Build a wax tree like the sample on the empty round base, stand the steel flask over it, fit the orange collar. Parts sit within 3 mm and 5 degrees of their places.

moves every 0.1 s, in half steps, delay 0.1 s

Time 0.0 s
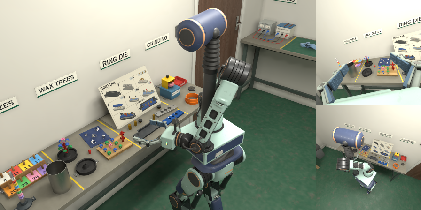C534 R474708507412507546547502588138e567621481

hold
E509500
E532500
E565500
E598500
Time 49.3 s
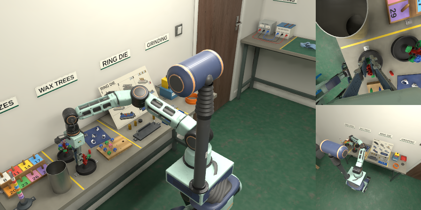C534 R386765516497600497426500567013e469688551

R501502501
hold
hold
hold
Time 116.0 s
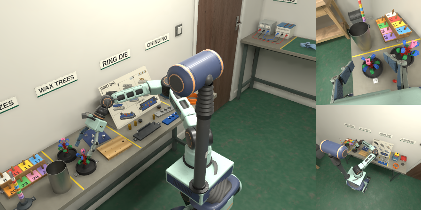C534 R393751522455573449426500567113e508694585

hold
hold
hold
R501496501
R504484504
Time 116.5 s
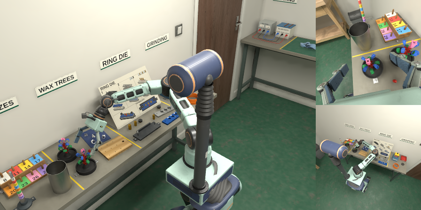C534 R393751522455573449426500567138e508694585

R507470507
R508458509
R506452506
R484456480499496501500
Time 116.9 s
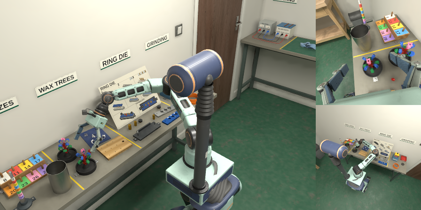C534 R394745524454573449426500567138e510692585

R460462449499494501500
R441474426499492501500
R434486416499492501500
R433500415497492503500
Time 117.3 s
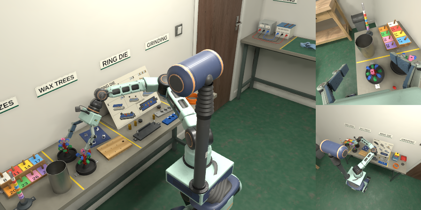C534 R387737515456572447423500564138e501689580

R434508419497494503500
R449516438500496503500
R466522455500498503500
R481518477
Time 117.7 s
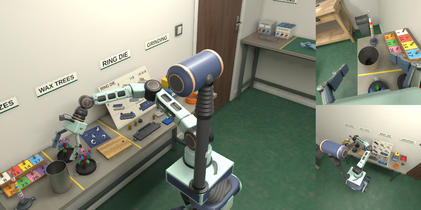C534 R373738497459572444420501560138e484692570

R490514490499500501500
R496508496
hold
hold
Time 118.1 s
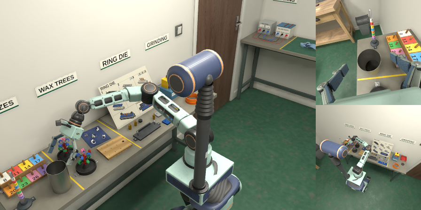C534 R370741494458571443419500559138e481694568

hold
hold
R499520496
R495540491
R490552487
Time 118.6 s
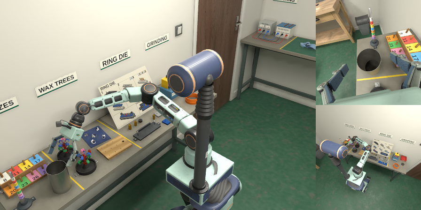C534 R370744493458571443419500559138e480695568

R489554486
R489550483e486518491
R489544486e488512490
R493532490e490510493
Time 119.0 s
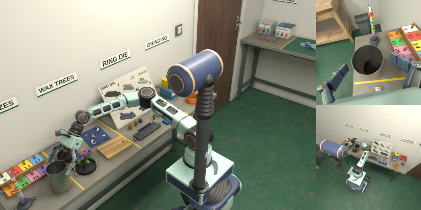C534 R368755490458571443419500559138e477700566

R496518493
R499508496
hold
hold
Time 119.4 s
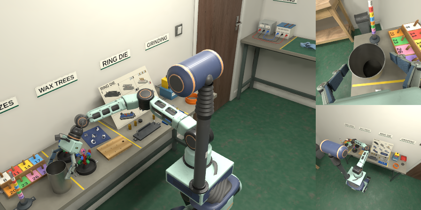C534 R367759489458571443419500559138e476702565

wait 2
R499500501500500500460
R499500501500500500460
R500500500500500500460
R501500499500500500460
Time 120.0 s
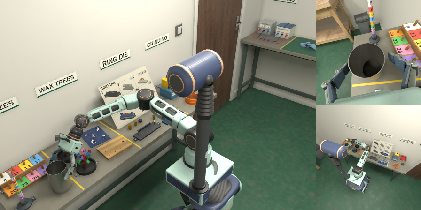C534 R367759489458571443419500559123e476702565

R500500500500500500468
hold
hold
hold
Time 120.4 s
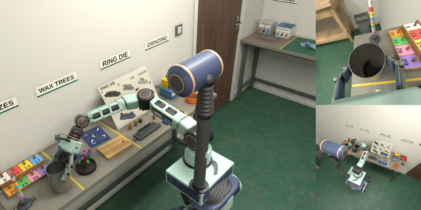C534 R367759489458571443419500559097e476702565

R500488503
R501468501
R506434506500504500500
R514404514501510501500
R523392527500514503500
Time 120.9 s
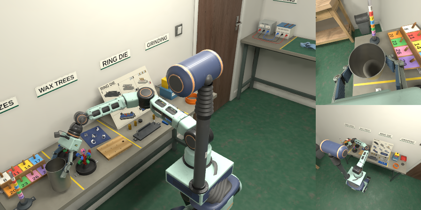C534 R367753489458571444420501560097e477698565

R530390538499520501500
R537396548499524499500
R541398552500528500500
R547410558500532500500
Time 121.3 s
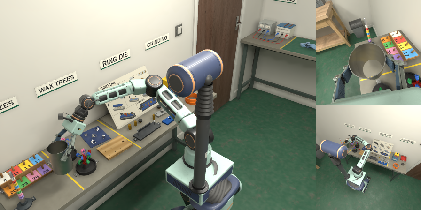C534 R373730497449571451430500572097e489681568

R552416564499534501500
R556436571500538500500
R560468575500540500500
R548504562500532500500
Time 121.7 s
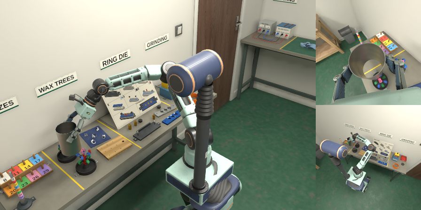C534 R385713512438571466452500588097e510662568

R527534537500518500500e537468481
R510544516500508497500
R504530504
R503512503
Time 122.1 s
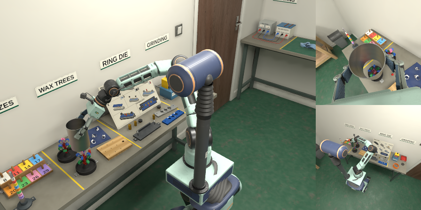C534 R391718521433571477468500595097e521653564

R501502501
hold
hold
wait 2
R500516500
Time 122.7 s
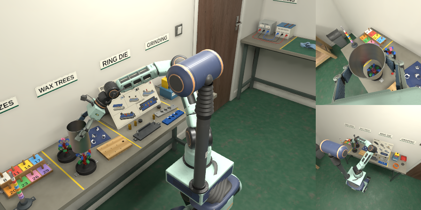C534 R392720521434571477468500595097e520654564

R501536501
R501552501
R501556501
R500558500500502500500
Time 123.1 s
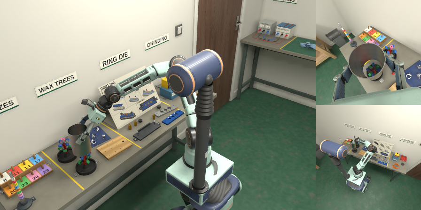C534 R391728521433571477468500595097e518654564

R500558500
R503556500500500500500
R501556501
R503554500
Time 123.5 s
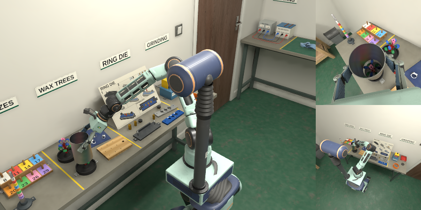C534 R391741521433570477468500595097e514654562

R503546500
R503530500
R503516500
hold
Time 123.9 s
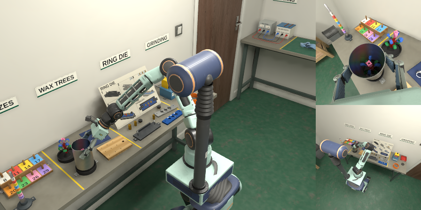C534 R391752521433570477468500595097e508654559

R500498500
hold
hold
R503498500
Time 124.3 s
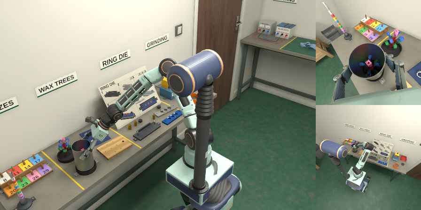C534 R391753521433571477468500595097e508654558

R503502500
R503504500
R501504499
R501504499
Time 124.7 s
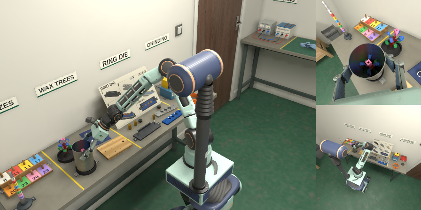C534 R391754521433571477468500595097e507653558

R500504500
R501504501
R501506501
R500498500
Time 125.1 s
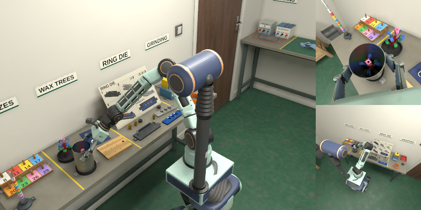C534 R391755521433571477468500595097e506653557

hold
hold
hold
hold
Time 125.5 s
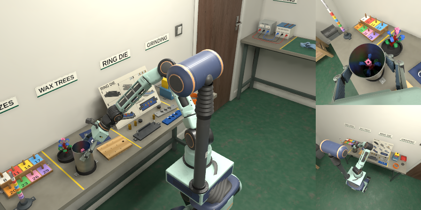C534 R391755521433571477468500595097e506653557

R503496500
hold
R503498503
R501498504
R500498503
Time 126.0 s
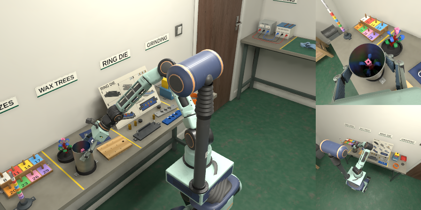C534 R391755521433570477468500595097e506653557

R499498499
R500498497
R502500496
R504500499
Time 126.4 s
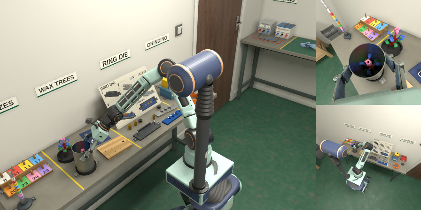C534 R391755521433571477468500595097e506653557

R506500500
R503500503
R501500504
R500502503
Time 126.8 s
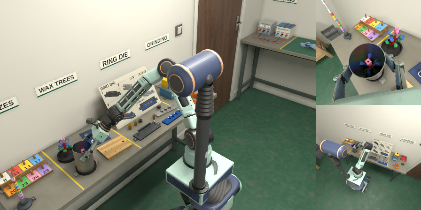C534 R392755521433570477468500595097e506652556

R500504500
R500508500
R500512500
R503516500
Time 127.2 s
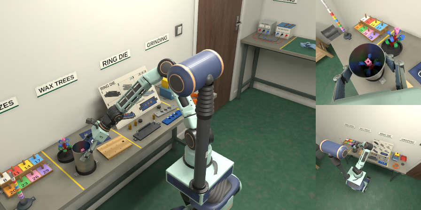C534 R391755521433570477468500595097e506653556

R503516500
R503518500
R503522500
R503524500
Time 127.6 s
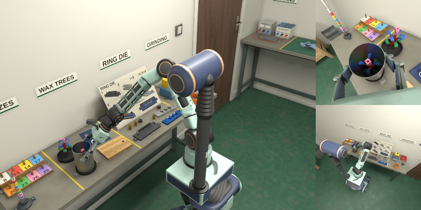C534 R391756521432570477468500595097e505652554

R503524500
R500522500
R501522501
hold
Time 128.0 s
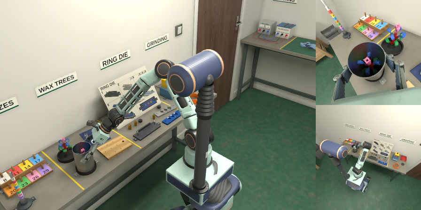C534 R391758521432570477468500595097e503652552

hold
R503514500
hold
R500500500500500500500
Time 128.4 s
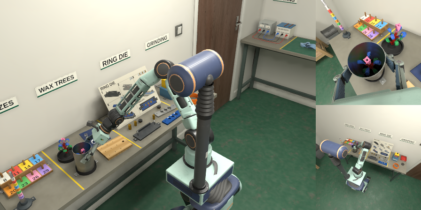C534 R391759521432570477468500595097e502651551

hold
hold
hold
R500498500
hold
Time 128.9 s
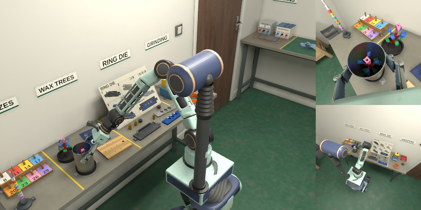C534 R391759521432570477468500595097e503651551

hold
hold
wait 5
R500500500500500500540
R500500500500500500540
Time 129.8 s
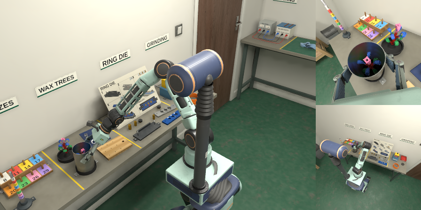C534 R391759521432570477468500595097e503651551

R501502501500500500539
hold
hold
hold
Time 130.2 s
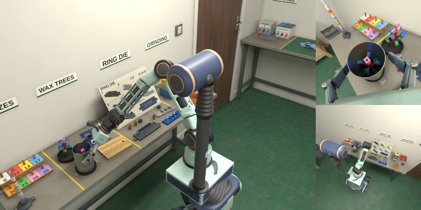C534 R391759521432570477468500595135e503651551

R503496500500500497500
R511484503
R515470507
R520458506
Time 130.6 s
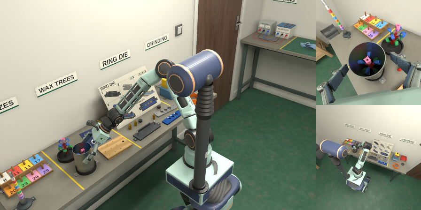C534 R392757522433571477468500595138e505652555

R520450506
R521448508
R529456519500502500500
R546472542500508497500
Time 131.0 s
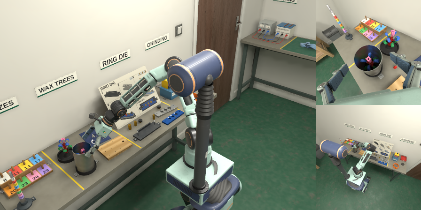C534 R397747523433571477468500595138e516654563

R562488562500514497500
R576496577500516497500
R583500581500516497500
R586504587500518494500
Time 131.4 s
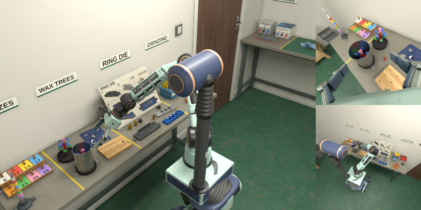C534 R410743535432572484477500597138e533651564

R583504584500518494500e591502497
R583506584500518494500e591506494
R586506587502518496500e591514497
R585506587502518496500
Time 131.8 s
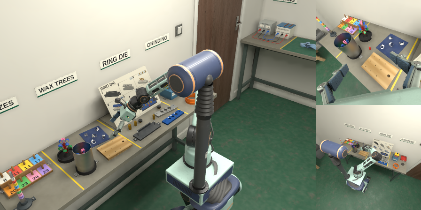C534 R429744554433574494491500600138e554652564

R584508583499520496500
R586508584499520496500
R585508587500518494500
R584508586500518494500
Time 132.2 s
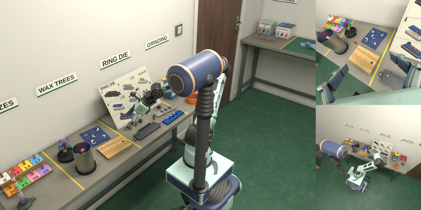C534 R448745573435576503505501600138e574657563

R586508584500520494500e563522476
R586508584500520494500e556520475
R586508587499520496500e552524476
R583508584499518496500e544524480
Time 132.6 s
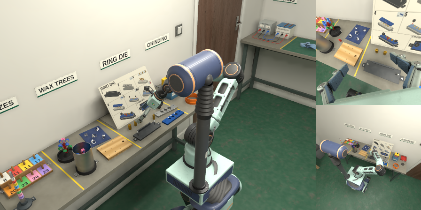C534 R467746592439578512519500598138e589664559

R584510583500518494500
R587510586500520494500
R585510587499520496500
R585510587499520496500
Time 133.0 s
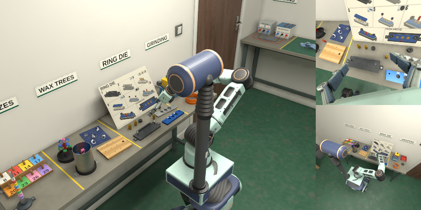C534 R485748610443580519532500595138e599670555

R587510586500518494500
R586510584500518494500
R583510584499520496500
R587512586499520496500
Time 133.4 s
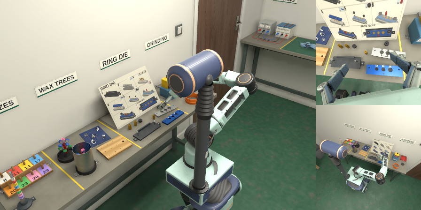C534 R504750629448582525545501589138e604676553

R583510581499518496500
R586512584499520496500
R581512583499520496500
R583514584499520496500
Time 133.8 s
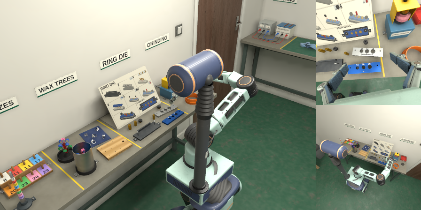C534 R523753647454583531557501582138e606681556

R584514586500518494500
R583514584499518496500
R583516584499520496500
R577520581499518496500
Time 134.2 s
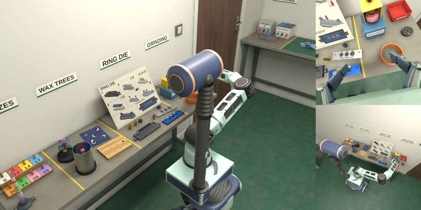C534 R541756666461585535568501573138e604687562

R569520575500518497500
R551518559500514497500
R534516539500508497500
R518512524501506499500
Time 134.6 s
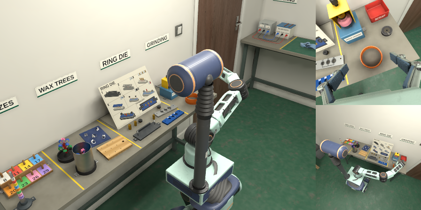C534 R556760682467587537576501565138e599694570

R507510513501504499500
hold
hold
hold
